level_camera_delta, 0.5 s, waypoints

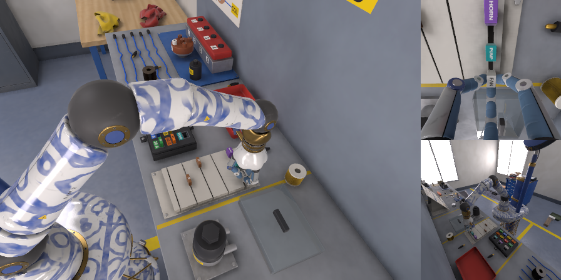R 134 628 380, 1 100 -1, 99 -1 -14, 10, tips 0 -13 145, 12 9 146, -10 6 144. Camera 677, 4 77 63, 100 -5 0

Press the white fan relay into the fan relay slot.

R470447535502500500524t500532477i463475464m534480467
